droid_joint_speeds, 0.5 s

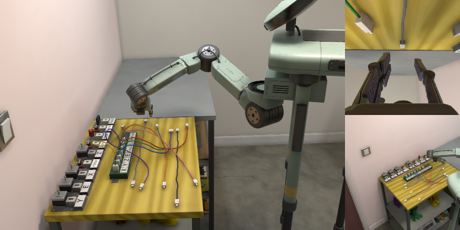R joints 43 116 -104 100 75 -101 -55, 790 -122 71, 22 -71 -67, 95 30 0, 50. Torso joints 610. Base. Camera 155 1284 754, 30 -86 -42, -95 -31 -5

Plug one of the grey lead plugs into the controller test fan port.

[-0.02, -0.01, -0.05, 0.01, -0.06, -0.02, 0.03, 0.84, 0.000, 0.000, 0.000, 0.000]
